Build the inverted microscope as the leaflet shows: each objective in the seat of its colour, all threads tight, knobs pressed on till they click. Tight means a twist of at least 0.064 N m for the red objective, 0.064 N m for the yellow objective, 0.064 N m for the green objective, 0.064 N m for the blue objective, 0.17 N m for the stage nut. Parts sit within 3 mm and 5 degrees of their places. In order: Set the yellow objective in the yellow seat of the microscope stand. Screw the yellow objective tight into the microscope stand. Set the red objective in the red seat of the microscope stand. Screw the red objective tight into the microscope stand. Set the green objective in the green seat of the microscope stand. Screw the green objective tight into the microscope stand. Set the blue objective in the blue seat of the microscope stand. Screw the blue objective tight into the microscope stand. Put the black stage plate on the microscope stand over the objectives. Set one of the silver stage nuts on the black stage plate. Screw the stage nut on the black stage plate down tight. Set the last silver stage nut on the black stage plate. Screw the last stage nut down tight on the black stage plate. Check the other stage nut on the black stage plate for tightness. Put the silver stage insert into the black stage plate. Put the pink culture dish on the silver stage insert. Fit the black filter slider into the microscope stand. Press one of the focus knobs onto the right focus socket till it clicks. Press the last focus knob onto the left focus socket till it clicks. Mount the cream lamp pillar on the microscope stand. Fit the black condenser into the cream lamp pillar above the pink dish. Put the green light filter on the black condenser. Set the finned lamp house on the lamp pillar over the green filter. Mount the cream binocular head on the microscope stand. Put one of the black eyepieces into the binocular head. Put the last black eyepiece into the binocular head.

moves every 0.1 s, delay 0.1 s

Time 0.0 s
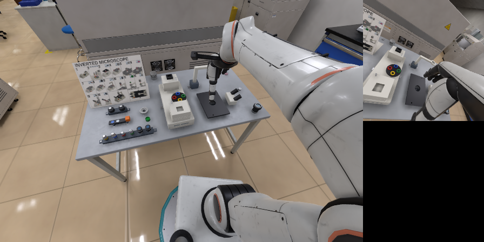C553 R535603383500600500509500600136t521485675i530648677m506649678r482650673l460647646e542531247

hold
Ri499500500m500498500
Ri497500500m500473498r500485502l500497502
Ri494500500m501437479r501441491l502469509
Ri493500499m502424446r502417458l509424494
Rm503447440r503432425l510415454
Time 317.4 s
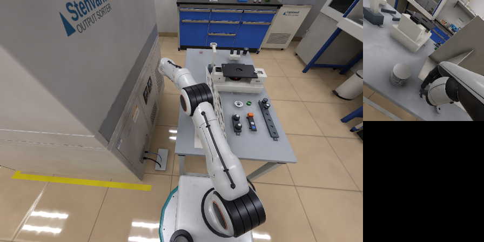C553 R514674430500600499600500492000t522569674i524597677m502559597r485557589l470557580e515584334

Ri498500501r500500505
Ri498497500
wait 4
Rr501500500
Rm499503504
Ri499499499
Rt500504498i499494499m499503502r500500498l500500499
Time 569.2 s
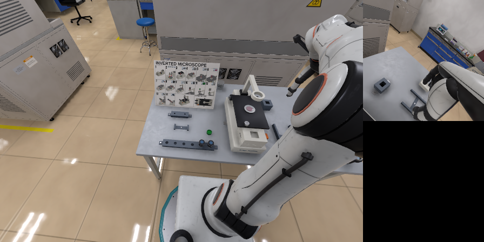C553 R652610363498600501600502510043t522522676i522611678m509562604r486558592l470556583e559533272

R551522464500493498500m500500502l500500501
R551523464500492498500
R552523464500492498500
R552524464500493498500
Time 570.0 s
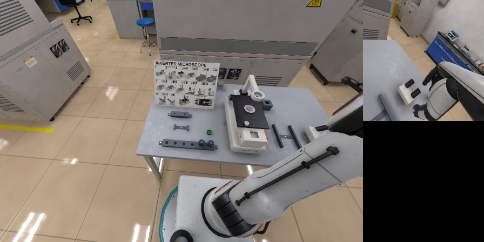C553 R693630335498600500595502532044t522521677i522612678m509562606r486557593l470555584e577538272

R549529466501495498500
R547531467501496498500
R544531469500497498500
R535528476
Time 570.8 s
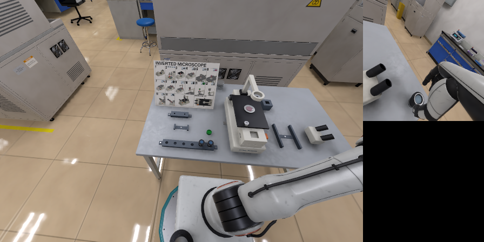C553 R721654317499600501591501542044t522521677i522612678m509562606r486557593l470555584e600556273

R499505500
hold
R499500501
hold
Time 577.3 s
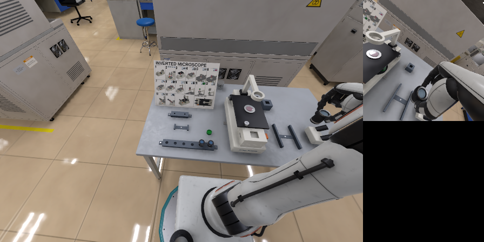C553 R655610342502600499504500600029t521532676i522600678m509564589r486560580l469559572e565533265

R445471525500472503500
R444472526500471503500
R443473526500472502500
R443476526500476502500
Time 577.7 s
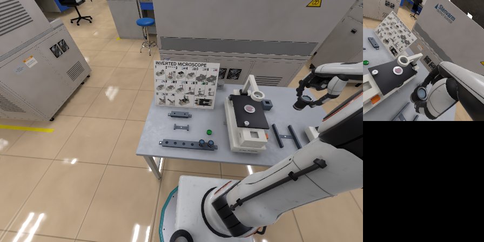C553 R635599352502600500468500595029t521532676i522600678m509564589r486560580l469559572e563532266

R443478527500480503500
R445483526500485503500
R448490524500489502500
R460499518500494502500
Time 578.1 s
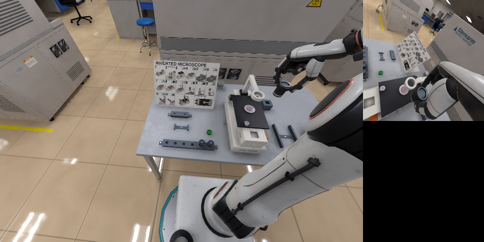C553 R608590364501600500439501580029t521532676i522600678m509564589r486560580l469559572e558532269

R473508512
R486512506501499501500
R494510502501499501500
R499506500
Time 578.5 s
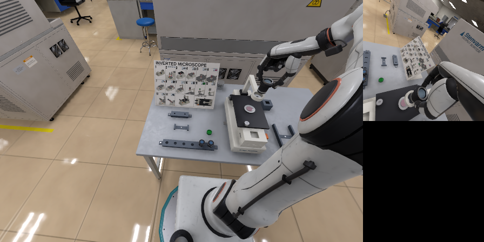C553 R598594369501600500436501577029t521532676i522600678m509564589r486560580l469559572e557531269

R500504499
R500501499
hold
hold
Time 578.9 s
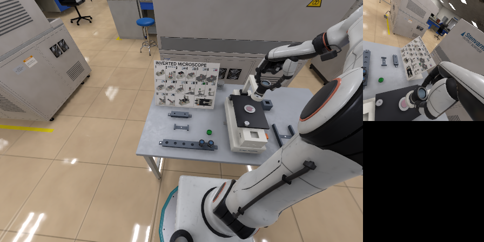C553 R598595369500600500436500577029t521532676i522600678m509564589r486560580l469559572e557531269

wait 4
R500499499
hold
hold
R500499499
hold
hold
R499501499
R499502499
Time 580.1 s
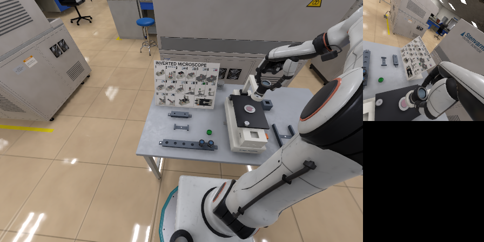C553 R598596369500600500436499577029t521532676i522600678m509564589r486560580l469559572e557531269

R499503499500501500500
R499503499
R500503500
R500504500
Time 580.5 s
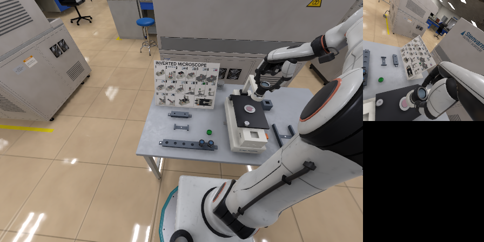C553 R598597369500600500437500577029t521532676i522600678m509564589r486560580l469559572e556531269

R500504499
R499504499
R500504499
R500504499
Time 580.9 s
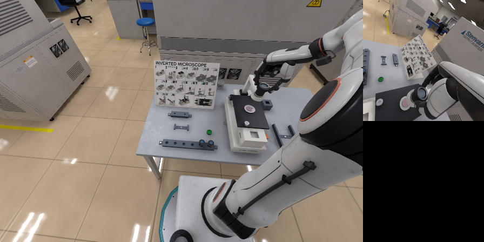C553 R598599369500600500437500577029t521532676i522600678m509564589r486560580l469559572e557531269

R500504500
R499504500
R499504499
R500503499
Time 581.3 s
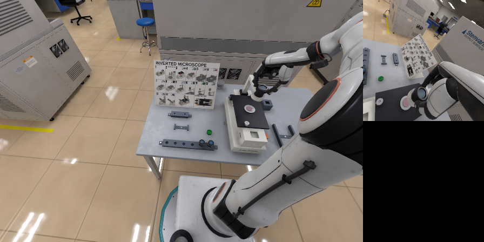C553 R598602369500600500437500577029t521532676i522600678m509564589r486560580l469559572e557532269

R500504499
R500504499
R499504499
R500504500
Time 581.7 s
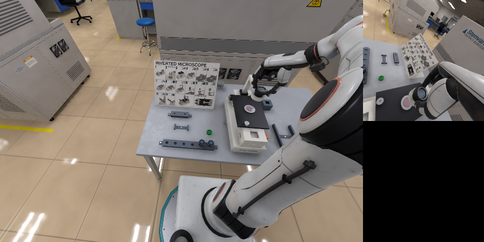C553 R598604369500600500437500577029t521532676i522600678m509564589r486560580l469559572e557532269

R500504500
R500504499
R499504499
R499504499
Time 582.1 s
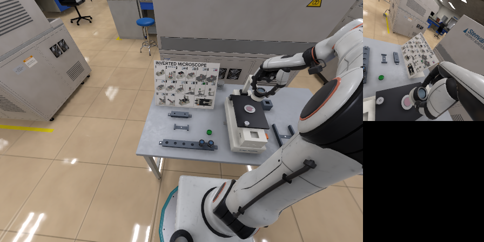C553 R598607369500600500437500577029t521532676i522600678m509564589r486560580l469559572e557532269

R500504500
R500504500
R500504500
R499503499
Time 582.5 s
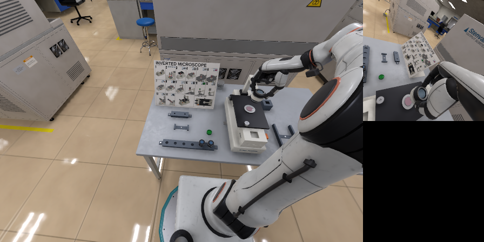C553 R598609370500600500437500577029t521532676i522600678m509564589r486560580l469559572e557532270

R500499499
hold
R500499500
hold
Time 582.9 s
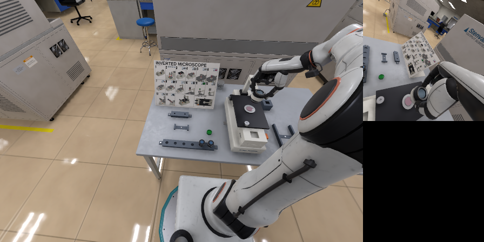C553 R598609370500600500437500577029t521532676i522600678m509564589r486560580l469559572e557532270

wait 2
Rt501517497i502484497r500501499
Rt500506499i500495499r500500499
Rt500499500i500501500r500499500
Rt500499500i500501500r500500501
Rt500499500i500502500
Rt500498500i500502500
Rt500495500i500505500m500499503r500499502l500499502
R499500499t500495500m500499508r500497505l501496504
Rt500497500m500499508r500496506l500499506
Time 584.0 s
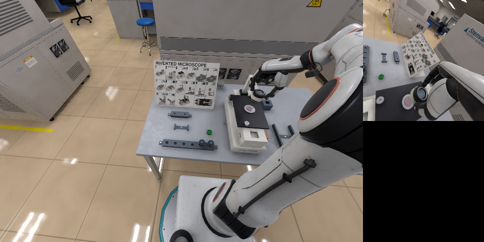C553 R598609370500600500437500577038t521525677i522607678m509563592r486559583l469558574e557532270

Rm500500509r500499508l501499504
R500498499m500499508r500500506l501499507
R500491499m500499507r499501505
R500482499r499500503l501499505
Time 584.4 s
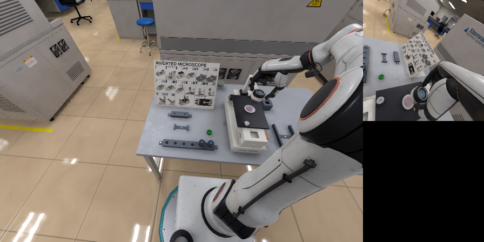C553 R598608370500600500437500577039t522525677i522607678m509562604r486557591l470556582e557532269

R499474499r500500502
R496471498t500504500i500498500r500500502
R489477495499499500500t500506500i500496500l500500501
R481490493499498500500i500496500
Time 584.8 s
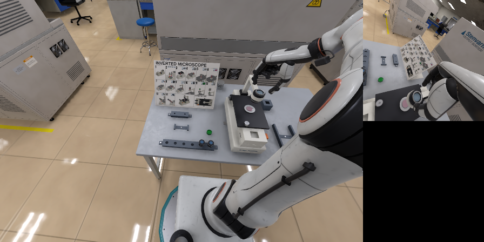C553 R597598369500600501437499577036t521527677i522606678m509562605r486557594l470555584e556531268

R471507490500496500500t500504500i500496500
R463520488500494500500t500503500r500500499l500500499
R459533486500491501500t500510498i500491498m500500497r500500497l500501497
R457541487500488501500t500501500i499498500m500500501r500499500l501500500
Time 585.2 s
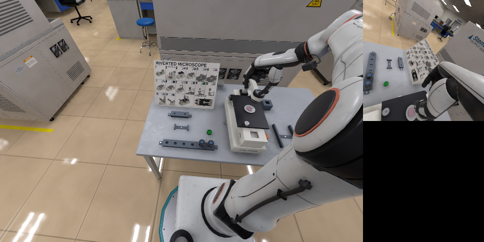C553 R581605364500600500430500571025t521534676i522600677m509562604r486557593l469555583e549530261

R459547487500487501500t500508499i500492499m500500498r500500498l501500499
R461548487501487502500t500495501i500503501m500500502r500500502l500500502
R464550488501487502500r500500501l500500501
R466551489500487502500
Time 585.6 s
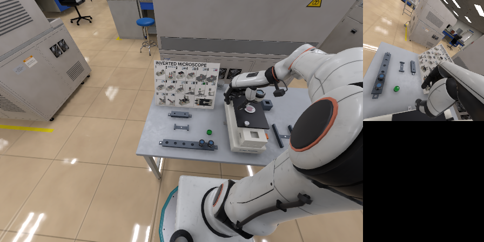C553 R564626359499600501417499556025t521534676i522600678m509561605r486557594l470555584e547529260

R467553489500487502500i499501500
R469554490501487502500
R473555492501489501500
R478552493501492501500
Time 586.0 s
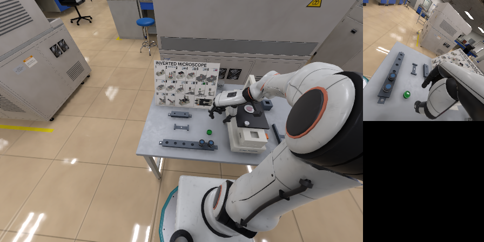C553 R552647355498600500409498541028t521532677i521601678m509561605r486557594l470555585e549530265

R485544495501495501500
R492533497501498501500
R497521499
R499512500
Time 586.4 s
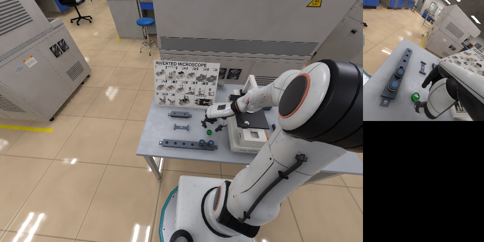C553 R546665353497600500406497535028t521532677i521601678m509561605r486557594l470555585e553533277

R500506500
R500504499
hold
hold
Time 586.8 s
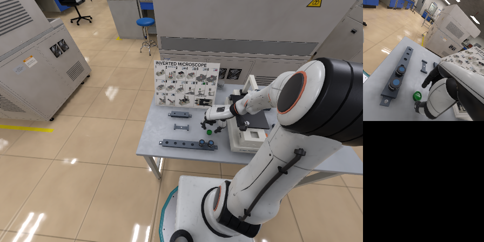C553 R546667354497600500406497535028t521532677i521601678m509561605r486557594l470555585e553533278

hold
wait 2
R500505500
R500511501500499501500
R500513501
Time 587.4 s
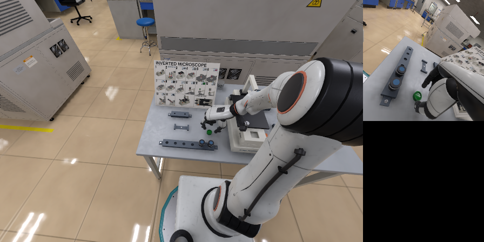C553 R546669354496600500406496535028t521532677i521601678m509561605r486557594l470555585e554534280

R500510500
R500505499
R500501499
hold
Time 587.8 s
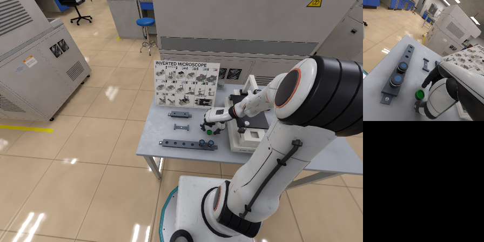C553 R545672354496600500406496534028t521532677i521601678m509561605r486557594l470555585e555535282

Rt500503500i500498500
Rt500505500i500496500
Rt500505500i500496500
Rt500505500i500495500
Rt500504500i500495500
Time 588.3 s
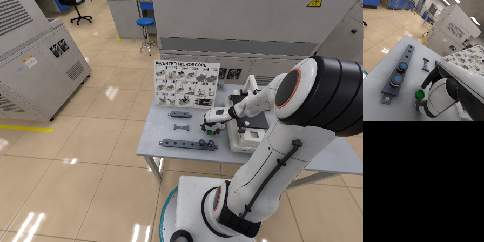C553 R546672354496600500406496534021t522537677i522597678m509561605r486557594l470555585e555535282

Rt500504500i500495500
Rt500504500i500495500
Rt500504500i500495500
Rt499500500i500498500
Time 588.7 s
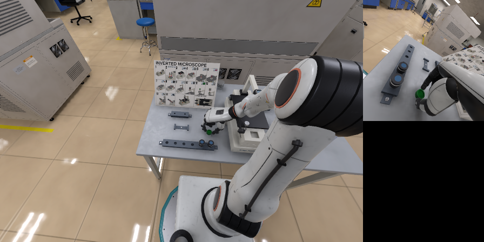C553 R546672354496600500406496534014t522541677i522592678m509561605r486557594l470555585e555535282

Rt500503499i500497499m500500499r500500499l500500499
Rt500507498i500493498m500500496r500500496l501501496
Ri501493498m500499495
Rt501508498i501493498m500500495r500500496l501501496
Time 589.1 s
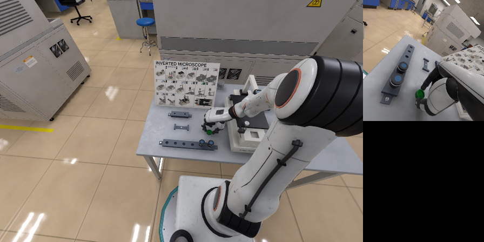C553 R546672354496600500406496534013t521542676i521590678m509562603r486557591l470556582e555535282

Rm500500495r500500496l501501497
Rm500500495r500501496l501501497
Rm500500496r500501496l500501497
Rm500500496r500501496l500501497
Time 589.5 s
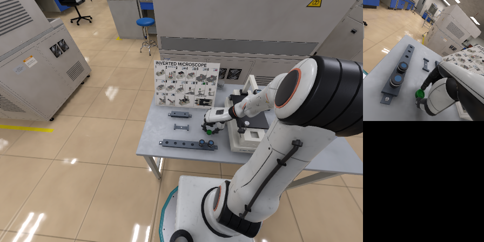C553 R546672354496600500406496534012t522543676i522591678m509561596r486558586l470557578e555535282

R500498500m500500496r500501496l500501497
R500491500m500500496r500501496l500501497
R502480500501501500500
R507464501501502500500m500502498r499502498l500501498
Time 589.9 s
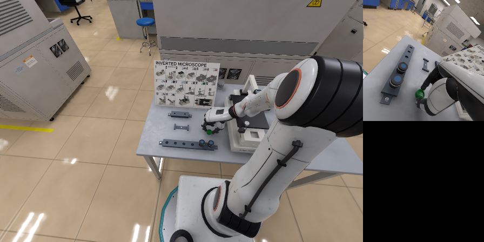C553 R546670354496600501406496534012t522543676i522591678m510561591r486559581l469559574e554534279

R513452503500504500500
R520444506499507500500
R526442507499510500500m500501499r500502499
R530441508499512500500
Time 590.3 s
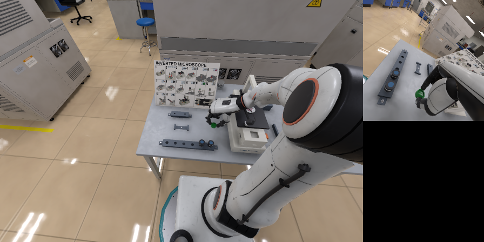C553 R551652356496600502409495540013t522543676i522591678m510563590r486560580l469560572e551531269

R532442509499512500500
R534443510499513500500
R536446510500513500500
R538446511500513500500
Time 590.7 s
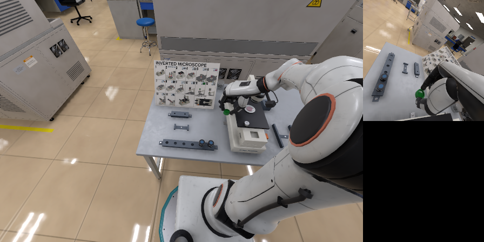C553 R566624360496600503419495558013t522543676i522591678m510564589r486561579l469560572e548529260

R540447511500513500500
R542450512499512500500
R543455512499511499500
R540466512500509499500
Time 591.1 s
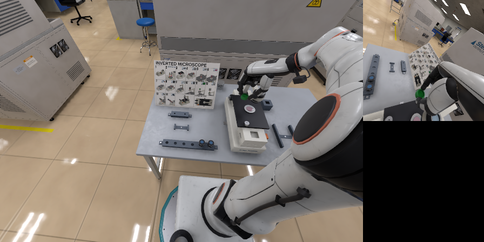C553 R583602365496600504431495572013t522543676i522591678m510564589r486562579l469560572e551530263

R535478510500505499500
R526495508500503499500
R518508506
R509514503
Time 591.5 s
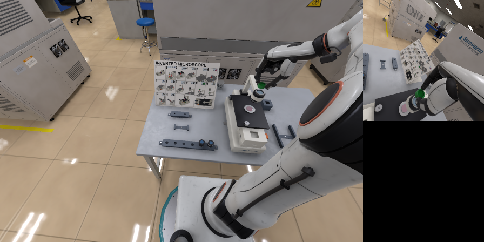C553 R596595369497600504437495577013t522543676i522591678m510564589r486562579l469560572e556531268

R503512501
R500507499
R499503499
R500501499
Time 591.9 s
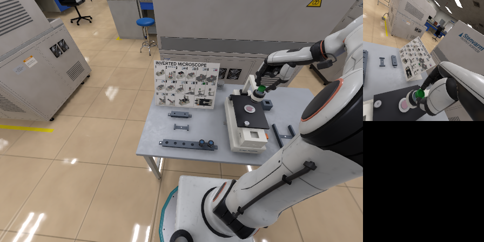C553 R598600370497600504437495577013t522543676i522591678m510564589r486562579l469560572e557531268

hold
hold
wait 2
R500500499
R500502499501500501500
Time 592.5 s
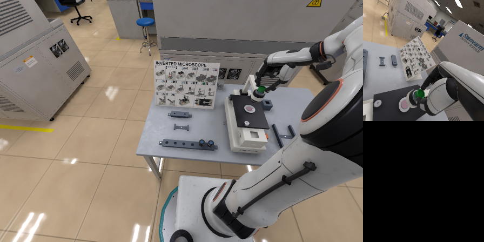C553 R598600370497600504437495577013t522543676i522591678m510564589r486562579l469560572e557531268

R500503499
R501504499501500501500
R501503499
R500503499
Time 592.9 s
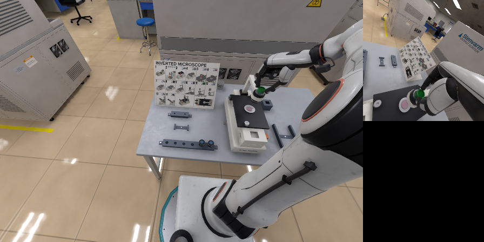C553 R598602370496600505437493577013t522543676i522591678m510564589r486562579l469560572e557531268

R499503500
R499504500
R500504500
R500499499
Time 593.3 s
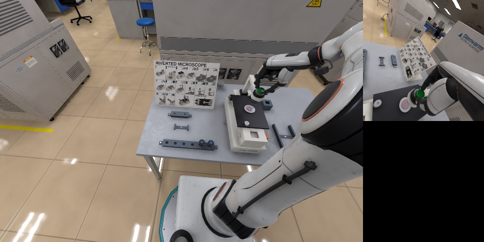C553 R598604370496600505437493577014t522542676i522590678m510564589r486562579l469560572e557532269

hold
hold
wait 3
Rt500506499i501494499
Rt500502500i500498500
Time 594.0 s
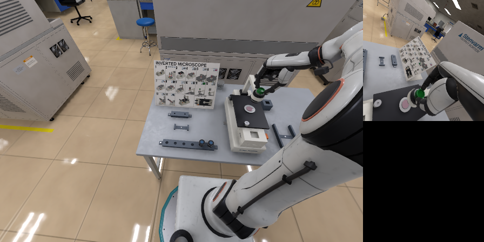C553 R598603370496600505437493577014t522542676i522590678m510564589r486562579l469560572e557531268

Rt500499500i500501500
Rt500499500
Rt500498500i500502500
Rt500498500i500502500
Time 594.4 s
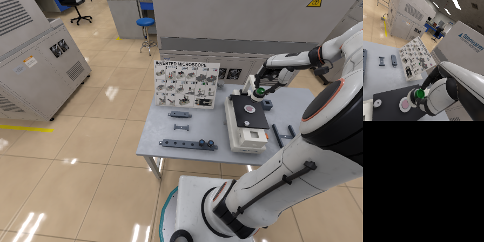C553 R598603370496600505437493577016t522541677i522592678m510564589r486562579l469560572e557531268

Rt500497500i500503500
Rt500497500m500499502r500499502l500499502
Ri500502500m500499508r500500505
Ri500502500m499499508r500499506l501497507
